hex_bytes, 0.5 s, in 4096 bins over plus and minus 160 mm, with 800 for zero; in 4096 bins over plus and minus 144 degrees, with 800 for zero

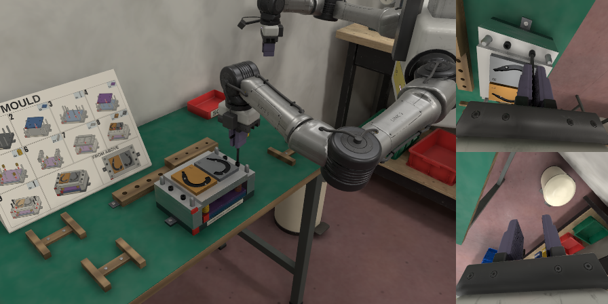R 151 566 1499, 0 100 0, -3 0 100, 31. L 30 591 927, -1 100 -1, 80 0 -61, 6. Base. Camera 754, 0 56 83, 100 -1 0

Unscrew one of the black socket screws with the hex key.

800800800800800800AC47F7808805806804B70FFB800800800
